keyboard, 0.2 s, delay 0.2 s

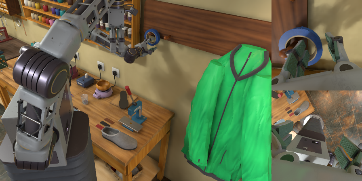R -69 347 808, 0 100 0, 12 0 -99, 112. L 120 593 1413, 61 0 79, 29 93 -22, 54. Camera 2002, 1 57 82, 100 -2 0

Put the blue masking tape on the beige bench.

L> d1 w1
